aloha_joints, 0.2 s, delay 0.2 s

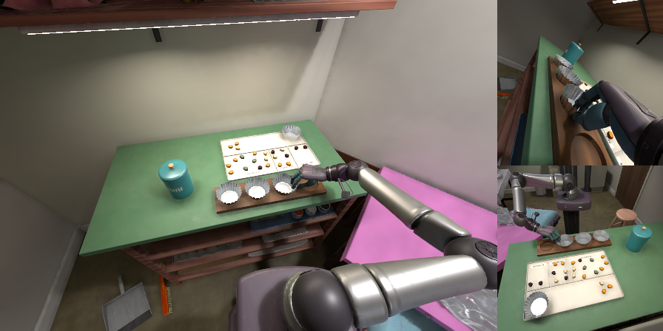R joints 82 84 77 96 -17 59 -91, 479 -72 46, 12 45 -88, 23 85 47, 0, tips 15 37 124, 24 52 126, 6 52 126, -10 43 56, -22 42 51. Torso joints 647. Base. Camera 20 148 692, 67 -3 -74, -5 -100 0
[1.426, 1.467, 1.343, 1.682, -0.292, 1.022, -1.593, 0.00, 0.015, 0.037, 0.124, 0.024, 0.052, 0.126, 0.006, 0.052, 0.126, -0.010, 0.043, 0.056, -0.022, 0.042, 0.051, 0.647, 0.000, 0.000, 0.000]

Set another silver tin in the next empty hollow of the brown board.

[1.426, 1.468, 1.341, 1.684, -0.294, 1.021, -1.594, 0.19, 0.015, 0.030, 0.124, 0.024, 0.063, 0.125, 0.006, 0.062, 0.126, -0.010, 0.040, 0.059, -0.021, 0.040, 0.056, 0.647, 0.000, 0.000, 0.000]
